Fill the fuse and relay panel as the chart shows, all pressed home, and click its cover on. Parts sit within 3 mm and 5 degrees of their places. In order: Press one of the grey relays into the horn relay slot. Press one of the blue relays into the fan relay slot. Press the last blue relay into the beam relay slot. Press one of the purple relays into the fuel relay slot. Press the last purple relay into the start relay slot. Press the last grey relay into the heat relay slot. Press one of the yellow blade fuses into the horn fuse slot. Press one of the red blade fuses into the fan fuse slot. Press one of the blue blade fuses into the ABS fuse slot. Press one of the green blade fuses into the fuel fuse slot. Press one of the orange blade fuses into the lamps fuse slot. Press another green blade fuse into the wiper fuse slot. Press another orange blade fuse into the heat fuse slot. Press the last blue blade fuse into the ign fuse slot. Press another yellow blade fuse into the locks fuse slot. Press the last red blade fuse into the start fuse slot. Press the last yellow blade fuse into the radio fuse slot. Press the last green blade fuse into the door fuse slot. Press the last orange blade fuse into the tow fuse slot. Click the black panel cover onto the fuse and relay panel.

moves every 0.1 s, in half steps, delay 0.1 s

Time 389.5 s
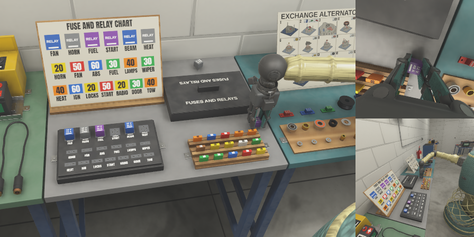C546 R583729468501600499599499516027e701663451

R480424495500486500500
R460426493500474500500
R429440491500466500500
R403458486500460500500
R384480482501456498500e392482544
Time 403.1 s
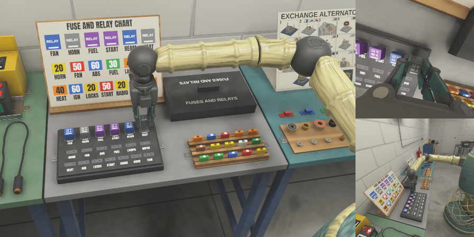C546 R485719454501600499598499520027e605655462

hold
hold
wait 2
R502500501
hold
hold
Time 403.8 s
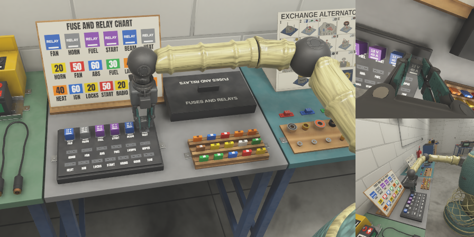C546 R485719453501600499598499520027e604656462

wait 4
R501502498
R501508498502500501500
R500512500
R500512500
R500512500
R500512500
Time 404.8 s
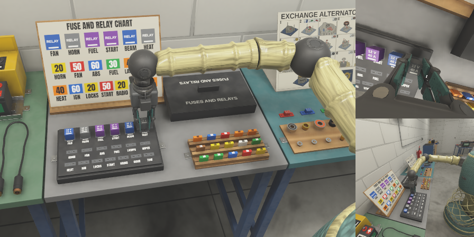C546 R485721453500600500598500520027e605656462

R500508500
hold
hold
R500518500
R500530500
R500534500
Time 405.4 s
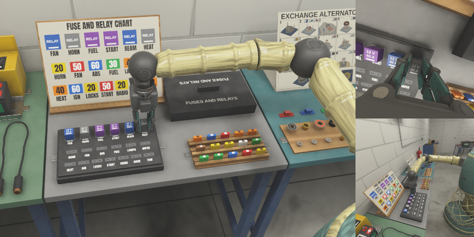C546 R485723453500600500598500520027e605657462

R500538500
R500542500
hold
R500528500e497520501
R500508500
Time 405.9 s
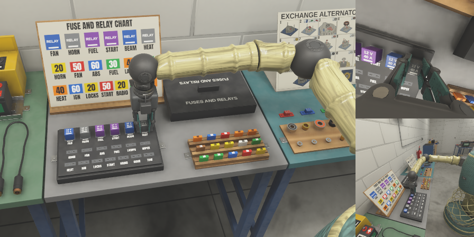C546 R485724453500600501598500520027e604658462

R500500500
R500496500
hold
R500494500
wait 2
R500494500500500500510
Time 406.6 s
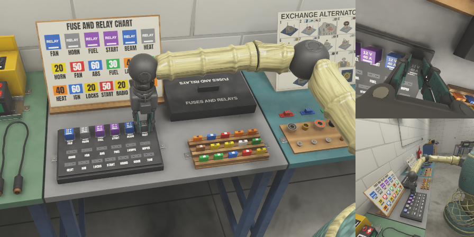C546 R485724453500600500598500520027e605658462

R500494500500500500509
hold
hold
R500490500
R501466498
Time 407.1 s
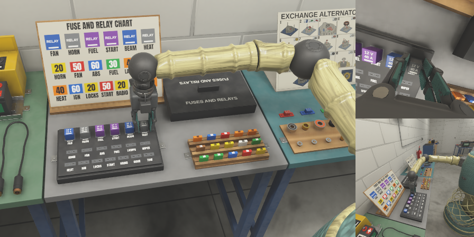C546 R485723453500600500598500520036e605658462

R515450494500490500500
R535448489501472498500
R556458483500456500504
R570470479500444500500e568492512
R580484476498440499500e576502513
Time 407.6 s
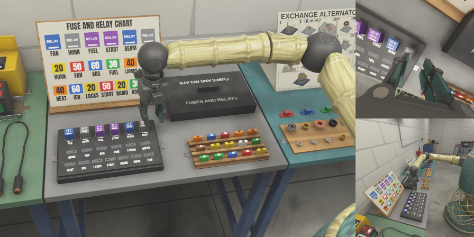C546 R494712451500600501590500543040e612652463

R582492477499438497500e576506511
R582496475499438497500e575508509
R582498475498438499500e580508506
R582500475498438499500e581508504
R584504476499438497500e580508502
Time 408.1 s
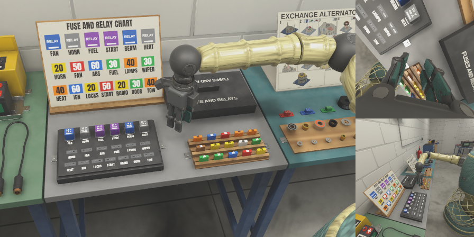C546 R516710445499600500552500585040e632653466

R582508475499438497500e574514500
R582512475499438497500
R578518476500438500500
R571528478498442499500
R554536483499454497500
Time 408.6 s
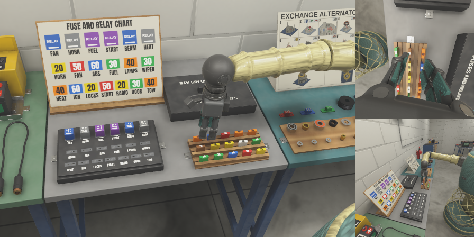C546 R538713439499600500498500600040e653656466

R533538490499474497500
R514530496501488498500
R503514497e504514501
hold
hold
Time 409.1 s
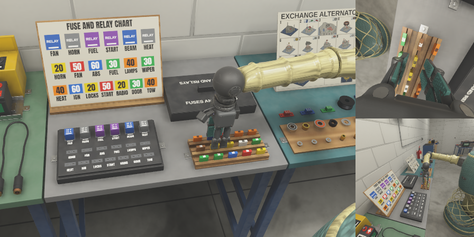C546 R544720437500600500480500598040e661660465

hold
hold
R498514499500500500482
R498528499
R501536498
R501532498
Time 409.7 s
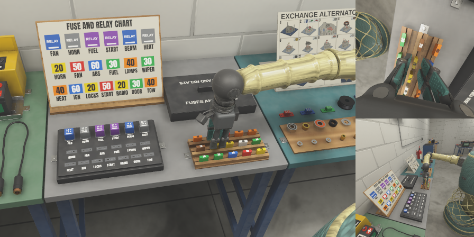C546 R544723437500600500480500598021e660662465

R500522500
R498512499
hold
hold
R500500500500500500478
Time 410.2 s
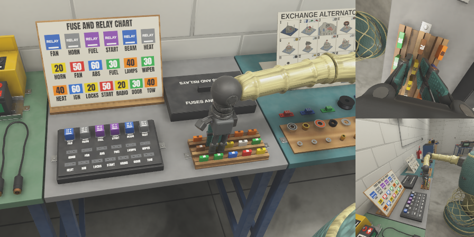C546 R544728437500600500480500598022e660664465

hold
hold
hold
hold
hold
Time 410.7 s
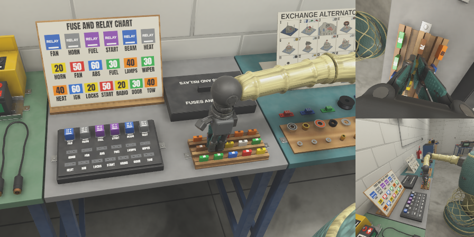C546 R544728437500600500480500598008e660664465

R499472497
R491448495
R468438489e469474504
R439446481e436478508
R410462474e404482510
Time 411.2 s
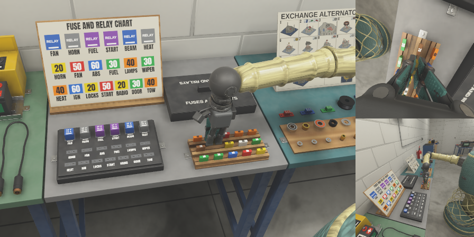C546 R540718435500600500480500598008e657660466

R389478465e382484506
R379488463e373486501
R379496465e371496494
R377498469499500502500
R374502472
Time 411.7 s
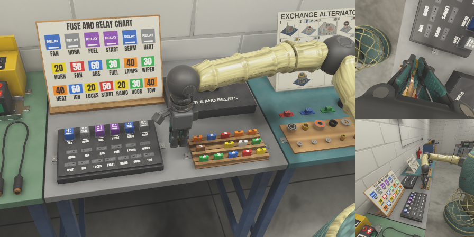C546 R510713426501600500480501598008e626656466

R375502481
R374502487e381506470
R372502493
R374502499
R375500506
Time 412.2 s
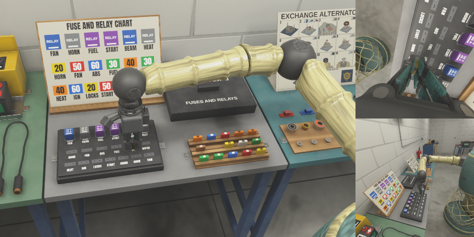C546 R476714422502600499480501598008e593656458

R374500510
R377504513
R380506517e398514438
R393510517
R411516514
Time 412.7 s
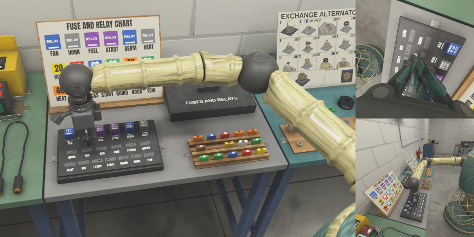C546 R443714424502600499480502598008e564657443

R439522511
R465526509
R485518508
hold
hold
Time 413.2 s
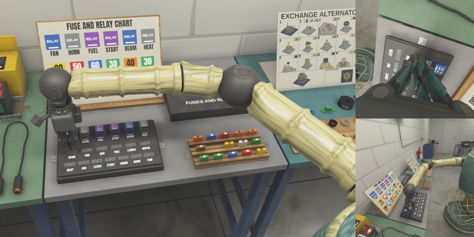C546 R431719426500600500480501598008e550661432

hold
hold
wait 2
R501504498
R501510498
R503514499
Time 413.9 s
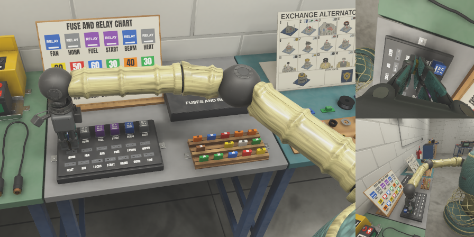C546 R431719426500600500480500598008e551661432

R502514501
R500514500
R498512499
R500508500
hold
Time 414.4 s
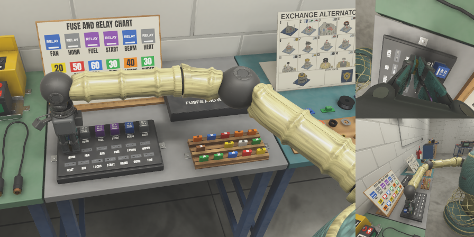C546 R431722426500600500480500598008e551662433

hold
R500520500
R500532500
R500536500
R500538500
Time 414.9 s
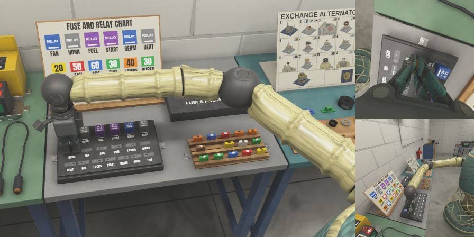C546 R431724426500600500480500598008e551663433

R500542500
hold
R500522500
R500510500
R500502500
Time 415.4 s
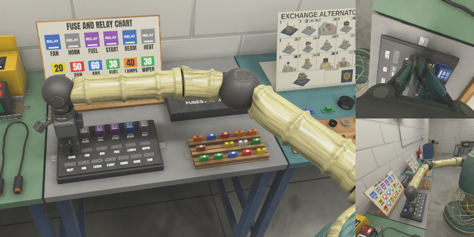C546 R431725426500600500480500598008e551664433

R500498500
R500496500
hold
hold
R500496500500500500514
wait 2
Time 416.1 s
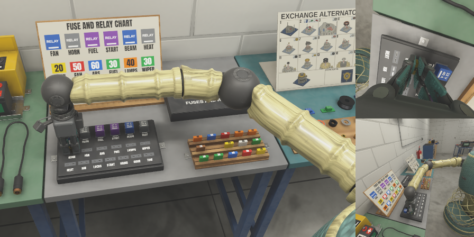C546 R431725426500600499480501598012e551664433

hold
R500490500
R502468501
R516454501
R544458507
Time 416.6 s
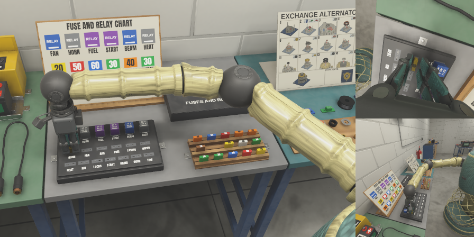C546 R431720426500600500480500598022e551662433

R575470515500500500518
R601480519e595490568
R618490521e611494571
R622494520e615496566
R621498522e614496557
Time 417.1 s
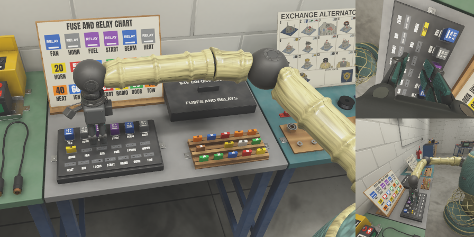C546 R455714431499600500480500598040e571657448

R623498523e616498552
R623500523e614502545
R623500523e616504539
R622502520
R622502520
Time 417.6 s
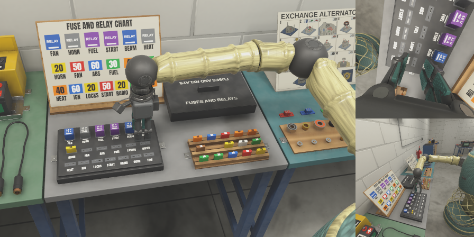C546 R488714437499600500480500598040e603657461

R623500523
R625500523e624506514
R624500521e624508508
R622502520e622506501
R621502522e624508495
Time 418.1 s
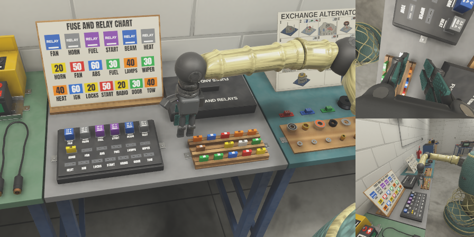C546 R521714443499600500480500598040e635657467

R619504521e618510489
R612510519e609508484
R596516516e599516483
R572520512501500498500
R546526507
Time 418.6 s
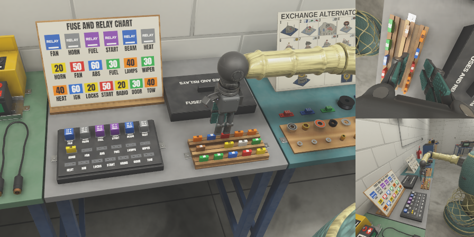C546 R549716448499600500480500598040e667660464

R522524503
R508512501
hold
hold
hold
R498514499500500500482
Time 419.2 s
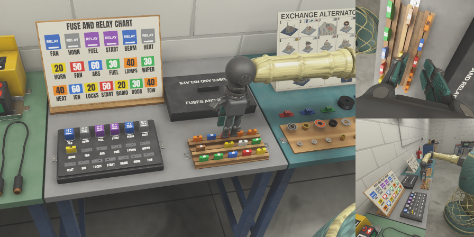C546 R554720449500600500480500598040e673662463

R498528499
R500534500
R500530500
R500522500
R499514497
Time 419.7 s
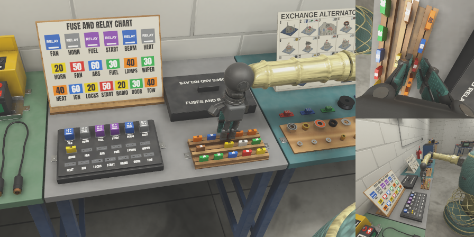C546 R554726449500600500480500598022e673664463

hold
hold
R500498500500500500478
hold
hold
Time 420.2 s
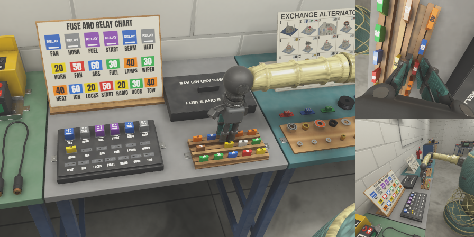C546 R554728449500600500480500598017e673665463

hold
hold
hold
R498474499
R491448497e491482501
R469438485e466482507
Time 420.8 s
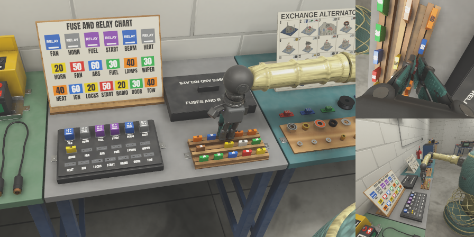C546 R554727449500600500480500598008e673664463

R443448474
R415462465
R392474457
R383488452e373490514
R383496454e373496508
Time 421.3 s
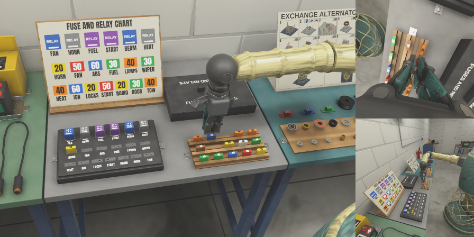C546 R536714442501600500480501598008e654657466

R381500458e373498501
R379500463
R377500469
R376502475
R374502481e377506475
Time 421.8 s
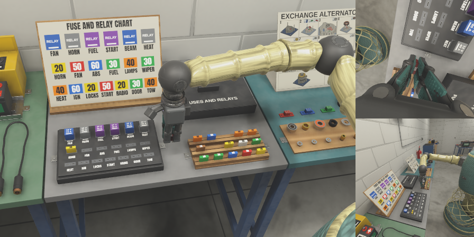C546 R504713431501600500480501598008e619656465

R375500487
R375500494
R374500499
R374502504
R380506506
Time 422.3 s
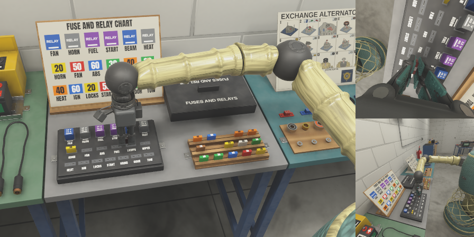C546 R470713428501600499480501598008e586656455

R394510507e409514450
R411514506e422522455
R439522507e448518468
R465526505
R486518504
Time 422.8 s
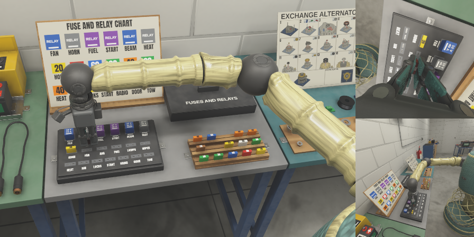C546 R444717428501600499480501598008e563659442

R497506503
hold
hold
R502504501
R502508501
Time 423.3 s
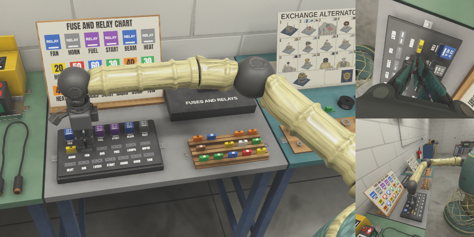C546 R442719428500600500480500598008e561660441

R500512500
R500514500
R501514498
R500512500
hold
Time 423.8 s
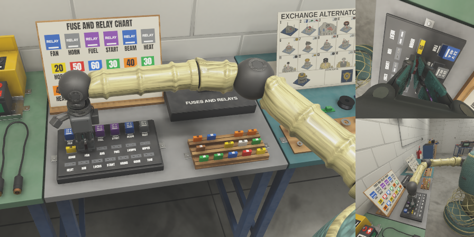C546 R442722428500600500480500598008e562662442

R500506500
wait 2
R500520500
R500532500
R500534500
R499538502
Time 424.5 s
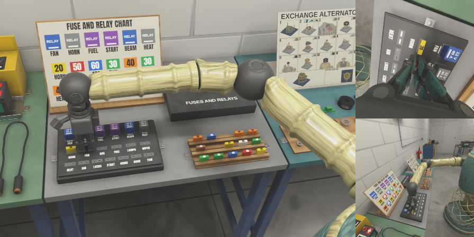C546 R442724428500600500480500598008e562663442

R499538502
hold
R500522500
R500510500
R500502500
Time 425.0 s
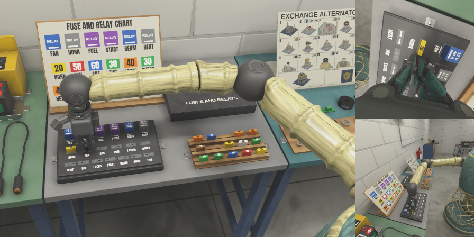C546 R442725428500600500480500598008e561663441

R500498500
R500496500
hold
hold
R500496500500500500514
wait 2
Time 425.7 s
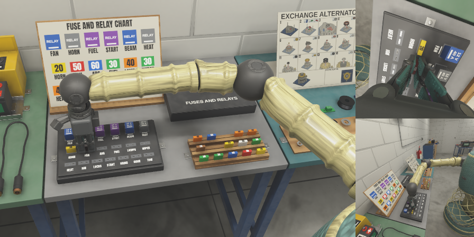C546 R442724428500600500480500598014e562663442

hold
R500490500
R502468501
R518454502
R546458507
